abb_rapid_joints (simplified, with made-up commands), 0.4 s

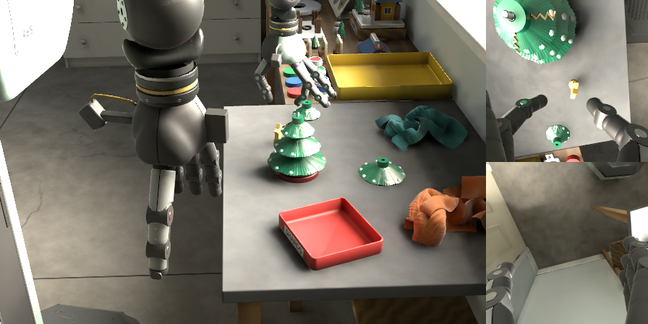R joints -24 135 18 101 -69 37 35, 491 -436 1057, 0 0 -100, 0 100 0, 126, tips 0 -75 145, 23 74 147, 0 74 147, -23 74 147. L joints 109 50 -120 106 -72 7 138, 509 294 870, 1 -1 -100, -99 12 -1, 47, tips 0 33 145, 23 -98 134, 0 -32 147, -23 -102 129. Torso joints 682. Camera 675 -987 1461, -17 85 -50, 98 19 -2
T_ROB_R: MoveAbsJ [-23.6,134.7,18.4,100.7,-68.6,36.9,34.7], v10, fine, tool0;
T_ROB_R: g_MoveTo 126.1;
T_ROB_R: Set_thumb [0.0,-75.3,145.1];
T_ROB_R: Set_index [23.0,73.6,146.7];
T_ROB_R: Set_middle [0.0,73.6,146.7];
T_ROB_R: Set_ring [-23.0,73.6,146.7];
T_ROB_L: MoveAbsJ [109.2,49.7,-119.9,106.4,-71.6,7.3,137.7], v10, fine, tool0;
T_ROB_L: g_MoveTo 47.4;
T_ROB_L: Set_thumb [0.0,33.4,144.9];
T_ROB_L: Set_index [23.0,-97.5,133.6];
T_ROB_L: Set_middle [0.0,-31.7,146.6];
T_ROB_L: Set_ring [-23.0,-101.7,129.5];
Set_torso [682.5];

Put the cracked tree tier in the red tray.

T_ROB_R: MoveAbsJ [-23.3,134.7,18.4,100.7,-68.8,37.1,34.7], v10, fine, tool0;
T_ROB_L: MoveAbsJ [110.8,36.6,-116.1,99.4,-73.8,14.0,143.9], v300, fine, tool0;
T_ROB_L: g_MoveTo 48.1;
T_ROB_L: Set_thumb [0.0,33.9,145.0];
T_ROB_L: Set_index [23.0,-101.4,129.9];
T_ROB_L: Set_middle [0.0,-32.0,146.6];
T_ROB_L: Set_ring [-23.0,-102.5,128.7];
Set_torso [680.9];
